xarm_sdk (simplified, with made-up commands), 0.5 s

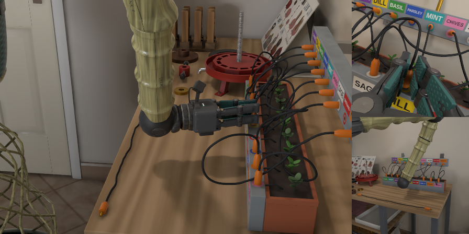R 804 -259 125, 100 2 1, 2 -100 0, 13. Base. Camera 494 -1295 642, 11 89 -45, 99 -12 0
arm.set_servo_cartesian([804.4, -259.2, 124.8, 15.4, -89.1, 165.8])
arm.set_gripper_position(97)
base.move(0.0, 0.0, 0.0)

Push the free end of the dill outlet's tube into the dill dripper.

arm.set_servo_cartesian([804.9, -259.3, 101.5, 104.3, -89.8, 77.1])
arm.set_gripper_position(0)
